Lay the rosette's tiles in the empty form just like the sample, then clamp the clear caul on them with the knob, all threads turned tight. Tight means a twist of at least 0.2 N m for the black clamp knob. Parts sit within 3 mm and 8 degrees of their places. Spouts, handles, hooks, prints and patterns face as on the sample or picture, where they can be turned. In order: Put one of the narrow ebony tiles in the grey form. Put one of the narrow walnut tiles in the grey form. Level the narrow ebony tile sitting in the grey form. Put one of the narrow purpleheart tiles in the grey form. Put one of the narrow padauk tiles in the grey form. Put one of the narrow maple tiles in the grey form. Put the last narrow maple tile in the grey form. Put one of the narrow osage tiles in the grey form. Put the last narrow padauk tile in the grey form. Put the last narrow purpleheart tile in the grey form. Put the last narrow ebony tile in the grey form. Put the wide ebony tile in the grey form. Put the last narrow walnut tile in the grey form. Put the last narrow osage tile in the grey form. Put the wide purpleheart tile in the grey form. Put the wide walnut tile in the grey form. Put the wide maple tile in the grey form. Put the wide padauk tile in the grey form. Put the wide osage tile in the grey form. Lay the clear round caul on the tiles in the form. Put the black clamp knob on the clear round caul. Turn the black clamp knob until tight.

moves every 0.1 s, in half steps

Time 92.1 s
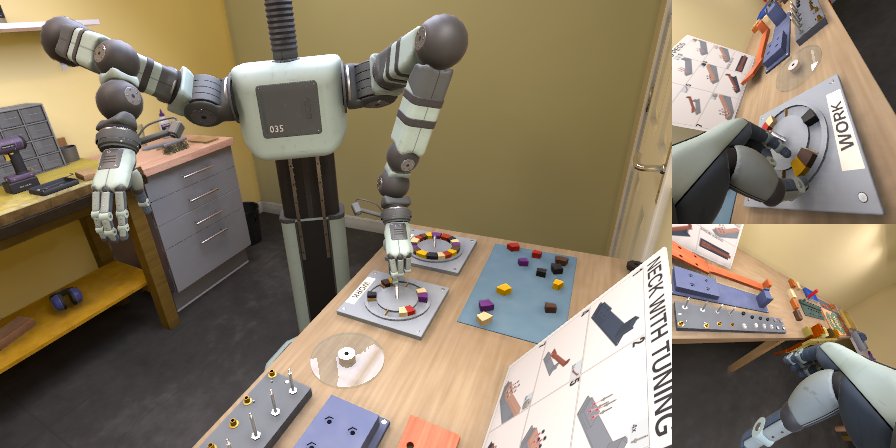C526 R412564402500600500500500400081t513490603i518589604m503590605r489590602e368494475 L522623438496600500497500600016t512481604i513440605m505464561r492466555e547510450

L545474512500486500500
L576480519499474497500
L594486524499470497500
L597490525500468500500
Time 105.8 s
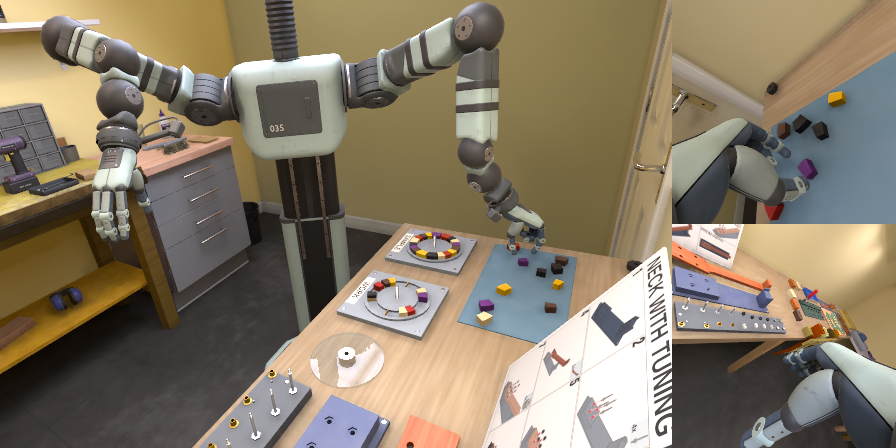C526 R412564402500600500500500400081t513490603i518589604m503590605r489590602e368494475 L597622452500600500400500508016t513481604i512440605m505464562r492466555e567507463

L499514502
L499520502
L499522502
L501516503
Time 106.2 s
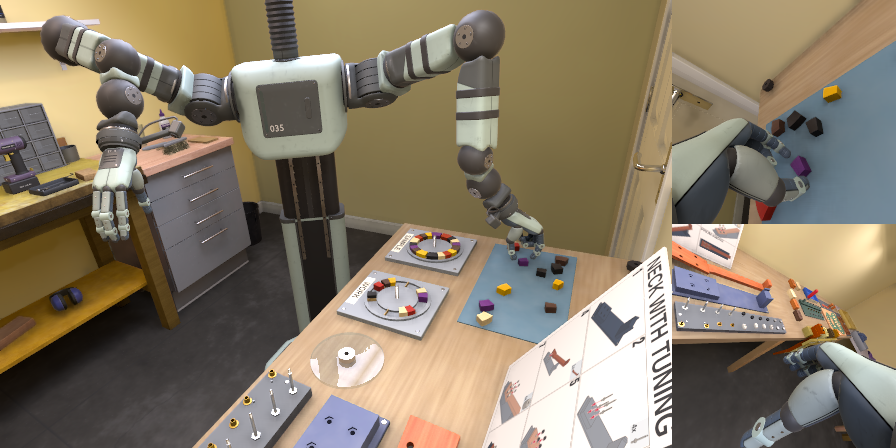C526 R412564402500600500500500400081t513490603i518589604m503590605r489590602e368494475 L597626452500600501400500508016t513481604i512440605m505464562r492466555e567511461

L499510502
hold
hold
hold
Lt500497500i500502500
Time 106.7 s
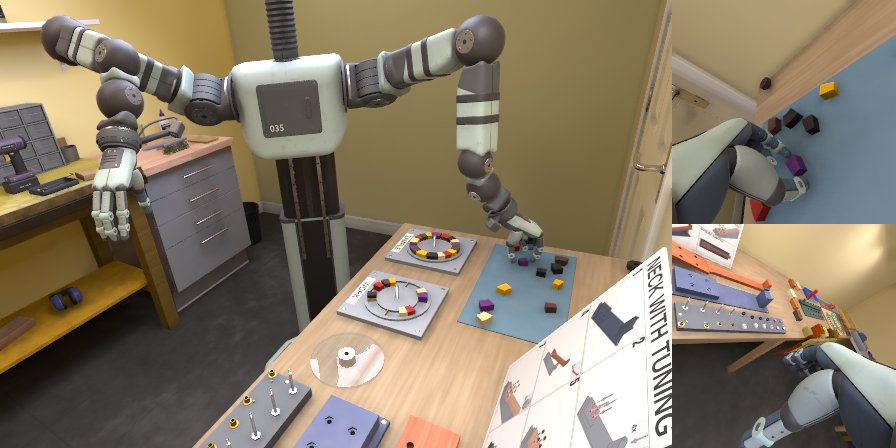C526 R412564402500600500500500400081t513490603i518589604m503590605r489590602e368494475 L597628452500600500400500508016t513481604i512440605m505464562r492466555e567512460

Lt500496500i500503500
Lt500496500
Lt500496500i500503500
Lt500496500i500503500
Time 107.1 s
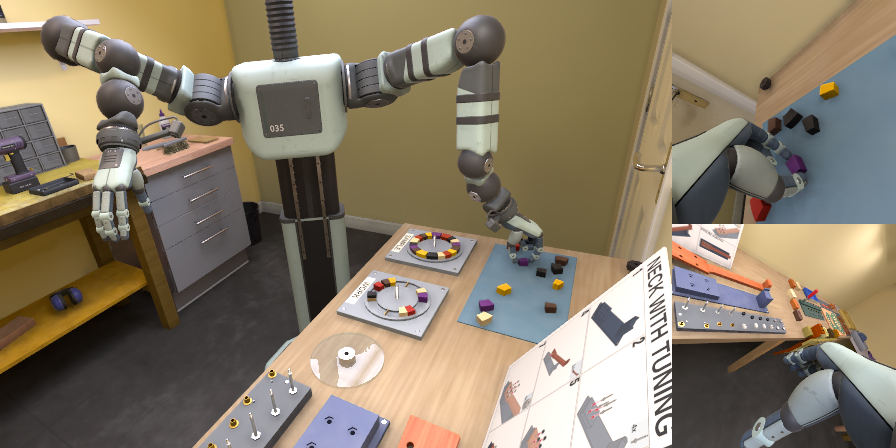C526 R412564402500600500500500400081t513490603i518589604m503590605r489590602e368494475 L597628452500600500400500508010t513476604i513443605m505464562r492466555e567512460

Li500503500
Lt499497500i500503500
Lt499497500i500504500
Lt500501500i500499500
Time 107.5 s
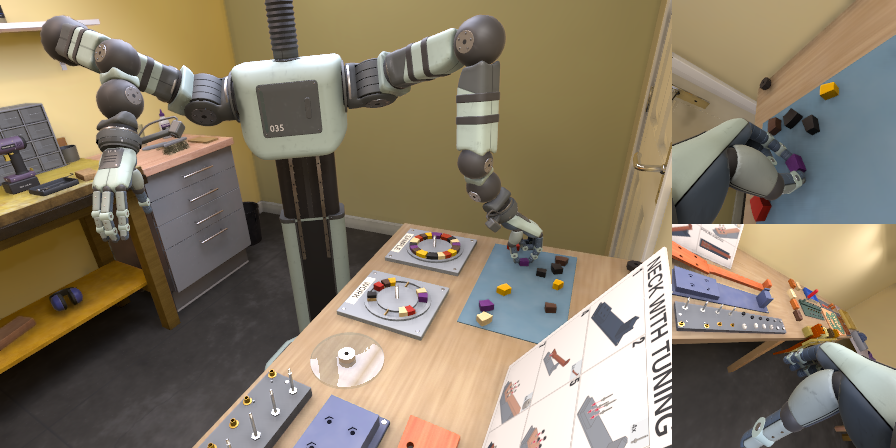C526 R412564402500600500500500400081t513490603i518589604m503590605r489590602e368494475 L597628452500600500400500508007t512474605i513445605m505464562r492466555e567512460

Lt501495499i501504499r500500499
Lt502490497i502510497m500500498r500500497
Lt502486495i502513496m500500497
L499490502t501488496
